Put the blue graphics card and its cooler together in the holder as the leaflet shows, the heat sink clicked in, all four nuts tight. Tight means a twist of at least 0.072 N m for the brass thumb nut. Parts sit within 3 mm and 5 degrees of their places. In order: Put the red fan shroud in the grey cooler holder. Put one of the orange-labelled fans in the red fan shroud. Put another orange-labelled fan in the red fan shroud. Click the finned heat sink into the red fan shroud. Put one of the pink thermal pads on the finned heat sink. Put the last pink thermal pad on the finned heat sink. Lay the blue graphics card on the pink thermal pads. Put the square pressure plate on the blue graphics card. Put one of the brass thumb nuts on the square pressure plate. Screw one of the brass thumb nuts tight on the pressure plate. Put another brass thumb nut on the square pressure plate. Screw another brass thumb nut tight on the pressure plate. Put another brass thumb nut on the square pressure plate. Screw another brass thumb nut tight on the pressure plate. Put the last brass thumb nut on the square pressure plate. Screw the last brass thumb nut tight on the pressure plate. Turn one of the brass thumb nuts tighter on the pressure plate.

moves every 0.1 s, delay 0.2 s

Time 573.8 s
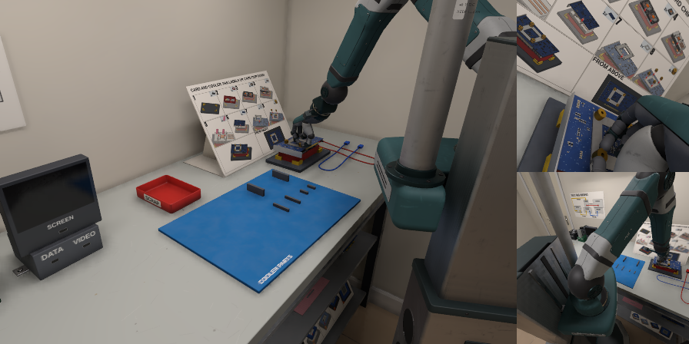C526 R539604519500600501450499587004t519533606i518560607m507543571e581478453

Rt489502500i509496500
Rt493503500i506496500
Rt498504499i501494499
Rt503506499i497493498
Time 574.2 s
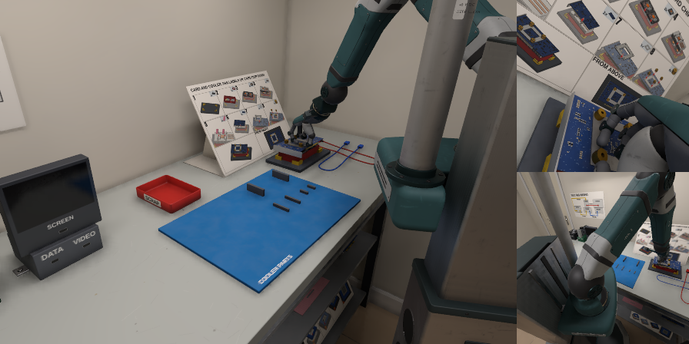C526 R539604519500600501450499587005t511533606i526561608m507543571e581478453

Rt505507499i496492498
Rt505505499i497495498
Rt505504499
Rt506504498i496497498
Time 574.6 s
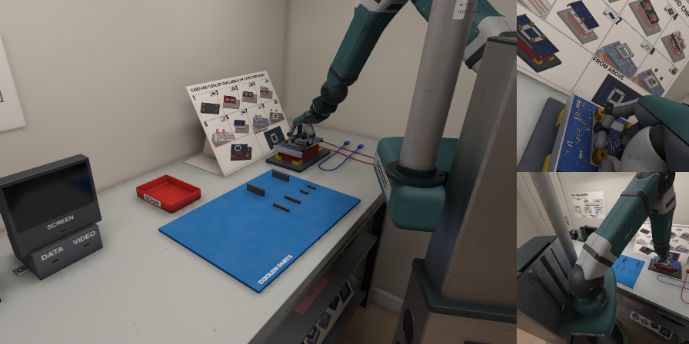C526 R539604519500600501450499587000t509536606i526554607m507543571e581478453

hold
Rt507504498i495497498
Rt507504497
R500501500t507505497i496496497
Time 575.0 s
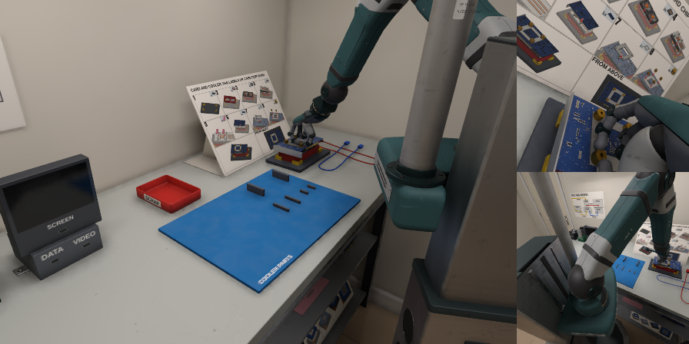C526 R539603519500600501450499587000t511536607i525556608m507543571e581478453

Rt506505497
hold
Rt503499499i499501499
Rt502498499i499504499
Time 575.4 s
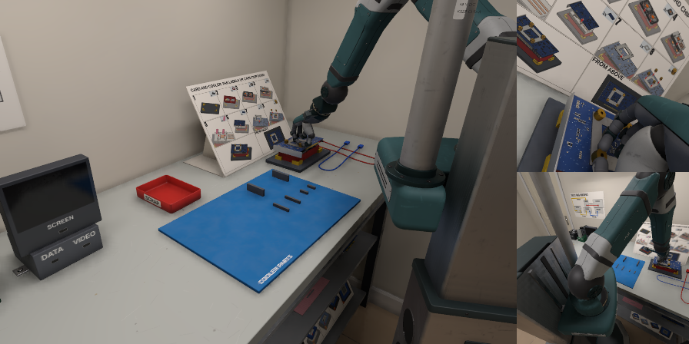C526 R539604519500600501450499587001t516534606i519558608m507543571e581478453

Rt501497500
Rt497498500i503503500
Rt493500500i507500500
Rt490502500i510498500
